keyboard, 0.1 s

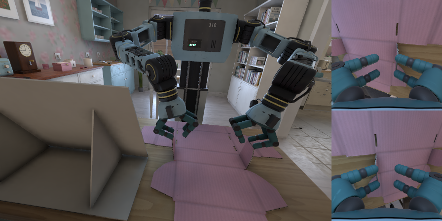R 58 260 411, 31 95 -4, 94 -31 -12, 27, tips 19 -22 108, 19 22 109, -19 22 109, -19 -22 108. L 255 259 387, -31 95 4, 94 32 -12, 27, tips 19 22 108, 19 -22 109, -19 -22 109, -19 22 109. Base. Camera 323, 2 38 92, 100 -5 0

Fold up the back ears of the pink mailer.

R> d9 f3 s1 l2 z5 L> a9 f3 w1 j2 z4
